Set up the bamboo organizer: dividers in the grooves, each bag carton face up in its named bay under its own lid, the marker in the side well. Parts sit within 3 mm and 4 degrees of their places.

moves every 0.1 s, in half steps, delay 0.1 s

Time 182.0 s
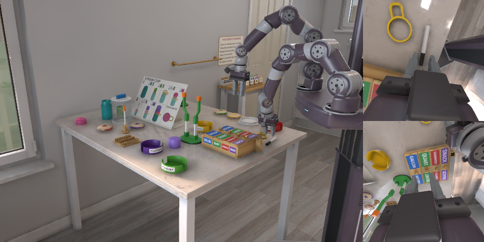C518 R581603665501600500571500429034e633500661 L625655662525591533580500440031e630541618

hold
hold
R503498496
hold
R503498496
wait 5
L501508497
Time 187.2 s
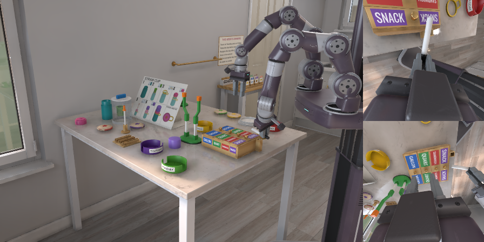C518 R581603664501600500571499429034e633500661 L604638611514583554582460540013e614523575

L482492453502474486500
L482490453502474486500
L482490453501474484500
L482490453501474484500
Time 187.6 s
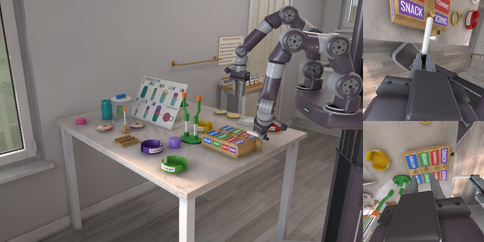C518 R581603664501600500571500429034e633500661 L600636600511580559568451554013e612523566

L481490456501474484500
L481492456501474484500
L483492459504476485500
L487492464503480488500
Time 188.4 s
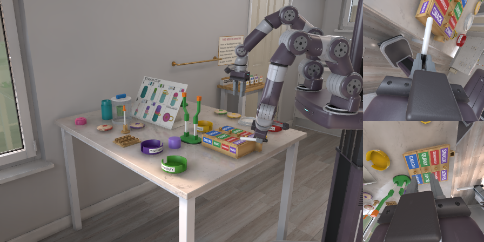C518 R581603664501600500571500429034e633500661 L593633584508576564538438569013e609523552

hold
hold
hold
hold
L503498501
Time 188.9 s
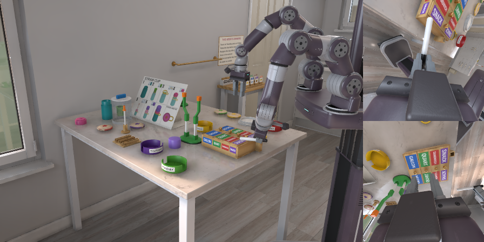C518 R581603664501600500571500429034e633500661 L593633584508576565537438569013e609524551

L504498503
hold
hold
hold
B497501502
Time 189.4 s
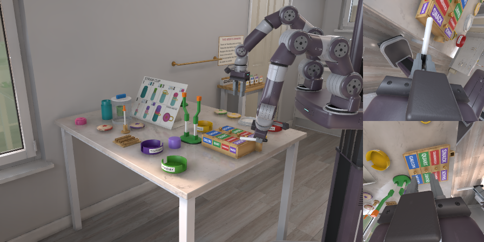C518 R581603664501600500571500429034e633500661 L593633584508576565537438569013e610524552

B489505509
B477511518
L509496496 B465516526
R514492491 B455520533
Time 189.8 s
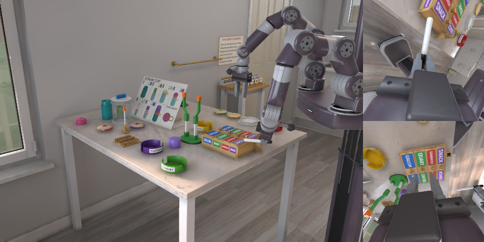C518 R586603656501600500574499433034e641500654 L602633577505576565534438571013e622523544

B449523538
B443525543
B442525544
B445524542
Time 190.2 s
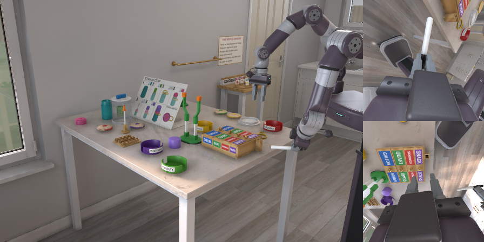C518 R604602635501600501581500441034e654500642 L629633558498576565526438574013e645523531

B450522538
B457519533
B467515525
B479510516
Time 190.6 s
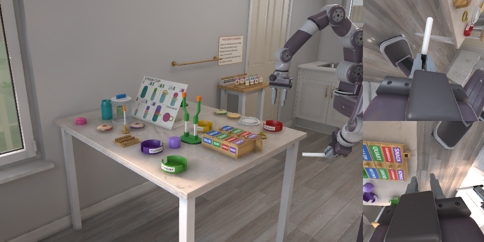C518 R623602617501600501587500450034e672500629 L656633543490576565518437576013e676524517

B491504507
hold
hold
hold
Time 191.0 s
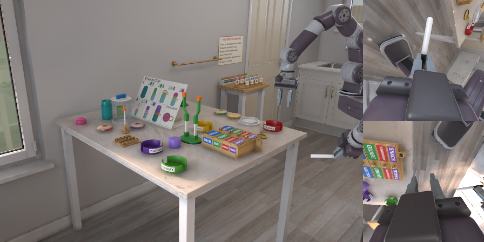C518 R626602615501600501588500452034e677500626 L660633542489576564516438576013e685524515

hold
hold
hold
hold
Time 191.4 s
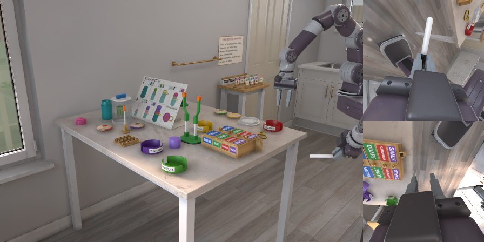C518 R626602615501600501588500452034e677500626 L660633541489576564516438576013e685523515

hold
hold
R506494513 L497492512503494496500
R511488528 L491484524504488494500
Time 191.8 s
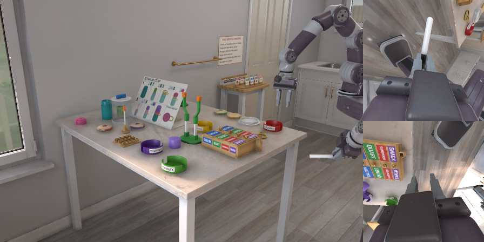C518 R626603615501600501588499452034e677500626 L659633542489576564516437576013e685524515

R516478552 L484478536506482488500
R519472573 L478474546508478485500
R521466585 L474474552510476484500
R521464592 L473472550510476484500
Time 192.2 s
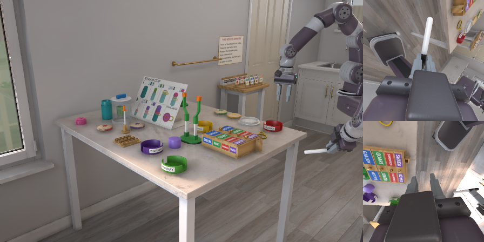C518 R629597629500600500588500452034e683496633 L654628551487573567496432574013e683520522

R522466589e526478527 L474472548510476484500e499492516
R522468580503500501500 L476472547510476484500
R519474564 L476472547510476484500
R514482549 L476474547510478484500
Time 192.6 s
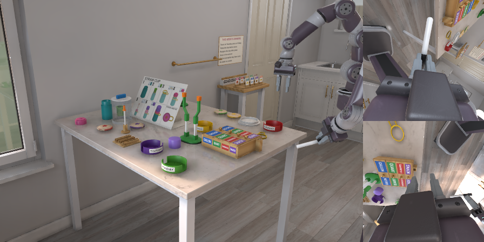C518 R633591645500600500588500452034e688493637 L649623561484571569477429567013e683518527

R510488531 L474474548511478486500
R506492517 L474474548512478483500
R503494507500500500500 L477472544512478483500
L477472544512478483500
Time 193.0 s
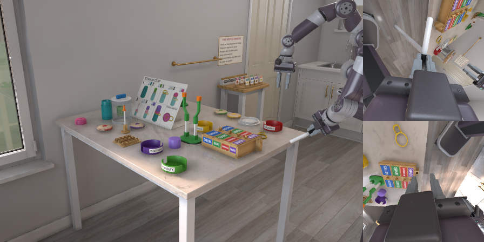C518 R634589651500600500588500452034e690492639 L643617571481567572458429556013e682516533

L478472546512480483500
L476472547512480483500
L476476547512480483500
L476480547512480483500
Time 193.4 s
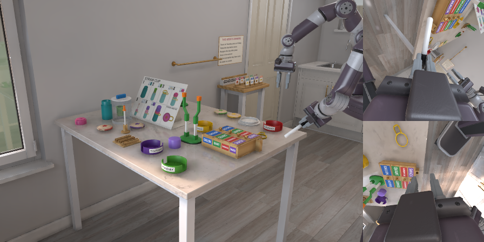C518 R634589651500600500588500452034e690492639 L637612581479564574441431542013e682514539

L477486544512480483500
L477492544514480482500
L477500544514480482500
L477508544512480483500
